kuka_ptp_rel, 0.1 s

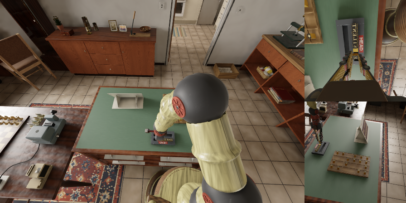R joints -38 14 27 126 -28 7 145, 350 234 73, 12 2 -99, -97 -19 -12, 19. Torso joints 258. Base. Camera 47 212 940, 58 14 -80, 23 -97 0

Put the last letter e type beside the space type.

PTP_REL {A1 0.03, A2 -0.20, A3 0.90, A4 -0.59, A5 -0.61, A6 -0.11, A7 0.58}
GRIP(13.7)
